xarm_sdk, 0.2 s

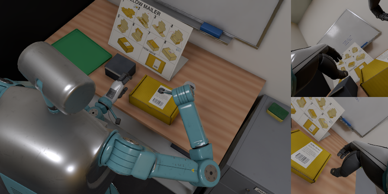R 505 -295 935, 5 7 -100, 99 -11 5, 50, tips 15 14 124, 21 79 125, 4 79 125. L 481 -34 905, 86 -7 -50, -50 4 -87, 45, tips 15 -17 124, 21 -77 125, 4 -77 125. Base. Camera -215 -419 1991, 51 21 -83, 45 -89 4
right.set_servo_cartesian([505.5, -295.4, 934.9, 177.4, -4.1, 84.0])
right.set_gripper_position(443)
right.move_thumb(15.1, 14.4, 124.0)
right.move_index(20.9, 79.4, 125.4)
right.move_middle(3.9, 79.4, 125.5)
left.set_servo_cartesian([481.0, -34.0, 904.6, -120.0, 0.1, -94.6])
left.set_gripper_position(398)
left.move_thumb(15.0, -16.8, 124.3)
left.move_index(21.3, -76.5, 125.2)
left.move_middle(4.0, -76.9, 125.5)
base.move(0.0, 0.0, 0.0)

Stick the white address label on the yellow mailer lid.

right.set_servo_cartesian([505.8, -296.8, 934.9, 177.5, -3.9, 83.9])
right.set_gripper_position(444)
right.move_thumb(15.2, 13.7, 124.0)
right.move_middle(4.6, 79.9, 125.4)
left.set_servo_cartesian([481.3, -34.1, 904.1, -120.0, 0.1, -94.6])
left.set_gripper_position(400)
left.move_thumb(15.1, -17.2, 124.2)
left.move_index(21.2, -77.2, 125.1)
left.move_middle(4.1, -76.5, 125.5)
